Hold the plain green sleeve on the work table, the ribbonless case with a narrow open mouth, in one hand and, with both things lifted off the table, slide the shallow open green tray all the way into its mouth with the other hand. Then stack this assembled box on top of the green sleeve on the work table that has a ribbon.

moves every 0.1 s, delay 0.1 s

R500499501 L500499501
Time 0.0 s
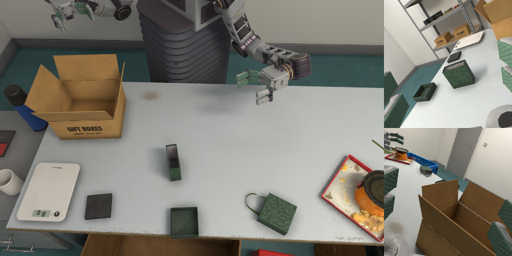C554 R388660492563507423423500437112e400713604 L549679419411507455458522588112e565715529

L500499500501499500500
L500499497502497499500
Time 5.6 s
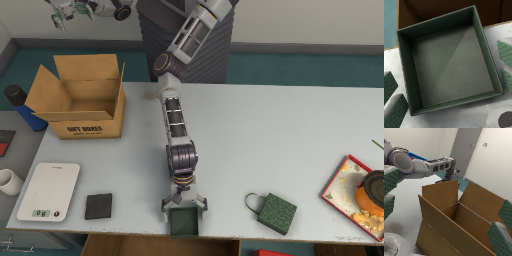C554 R388660492563507423423500437112e400713604 L494734325502584446400500496103e480686456

hold
hold
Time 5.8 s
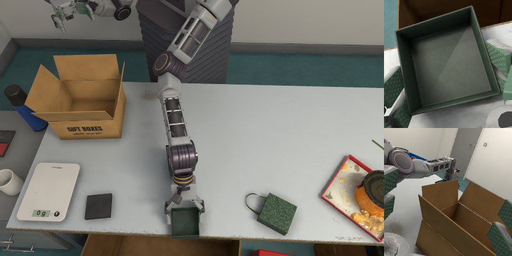C554 R388660492563507423423500437112e400713604 L494734325502584446400500496091e480686456

hold
L500491501499501500500
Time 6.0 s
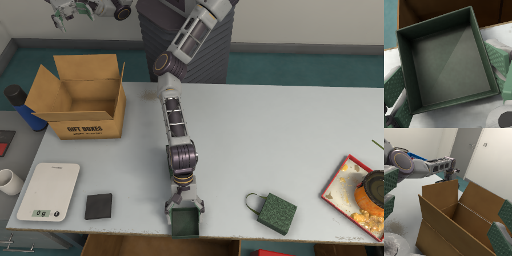C554 R388660492563507423423500437112e400713604 L494734325502584446400500496090e480686456

L500484500498501500500
L499478499493502500500
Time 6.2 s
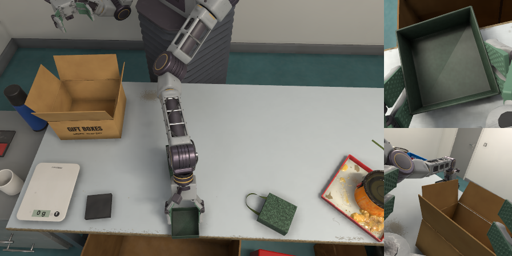C554 R388660492563507423423500437112e400713604 L494732325502584445400500497090e479686457

L499477497488504501500
L499478495485505501500
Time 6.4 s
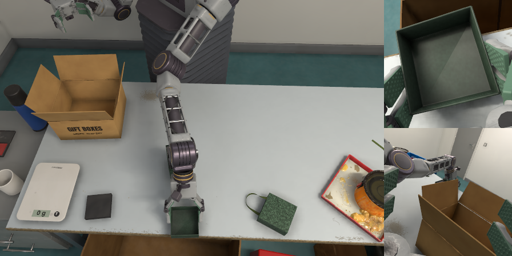C554 R388660492563507423423500437112e400713604 L494728325500580440400500499090e478687459

L499478493483506500500
L498478492482506500500
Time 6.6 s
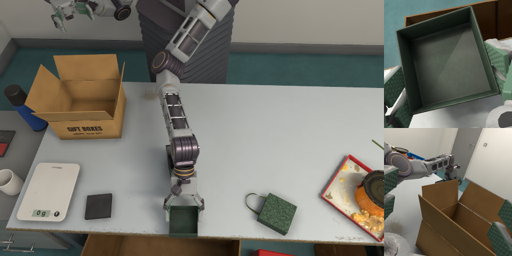C554 R388660492563507423423500437112e400713604 L493725324498575434400499502090e478688461

L497477492482506500500
L497476492482507499500
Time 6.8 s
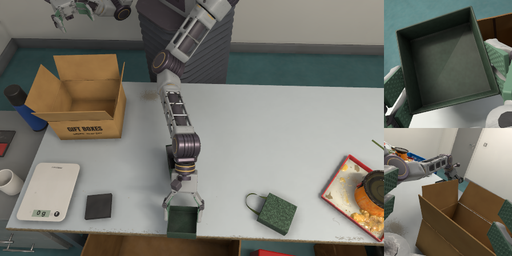C554 R388660492563507423423500437112e400713604 L493719321494563422400500508090e478692465

L496476492483507499500
L496475493483507499500
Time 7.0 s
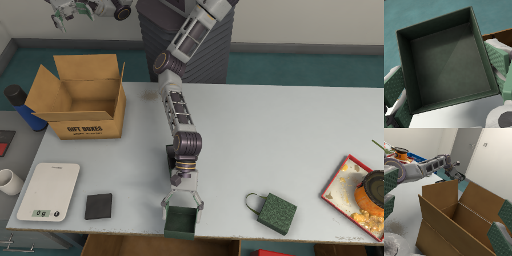C554 R388660492563507423423500437112e400713604 L492714319490552415401502513090e480695466

L496474494482508498500e520520505
L496474496482508497500e524522505
